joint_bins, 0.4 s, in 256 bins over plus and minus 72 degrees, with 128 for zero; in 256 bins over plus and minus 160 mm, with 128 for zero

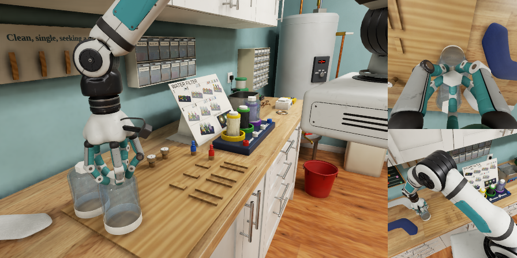R joints -46 47 89 0 45 -7, 477 430 147, 0 0 -100, 61 80 0, 34, tips 0 -25 146, 23 -8 146, 15 20 146, -14 22 146, -24 -9 147. Torso joints 889. Base. Camera 20 645 416, 66 -68 -33, -72 -69 -3

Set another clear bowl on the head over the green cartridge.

135 112 139 128 133 121 31 128 133 125 122 130 123 125 123 123 132 123 123 134 130 123 128 128 128 128
